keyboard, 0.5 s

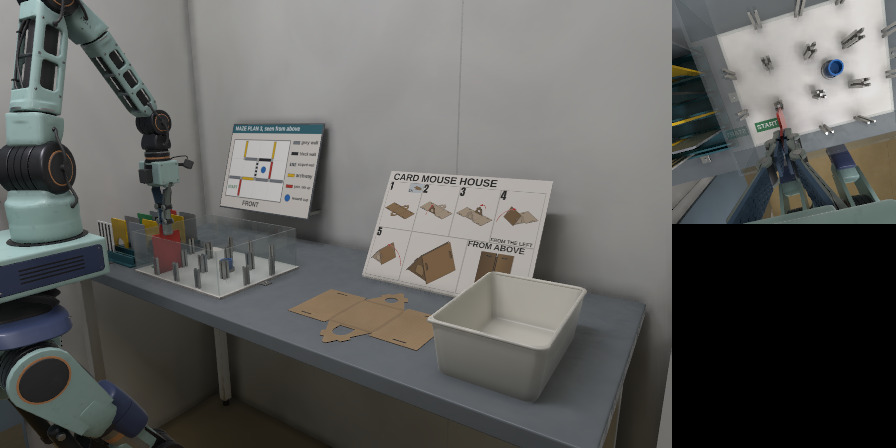R -471 296 1265, 1 100 0, 79 -1 -61, 3. Base. Camera 427, -1 23 97, 100 2 0

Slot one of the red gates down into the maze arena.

> z16
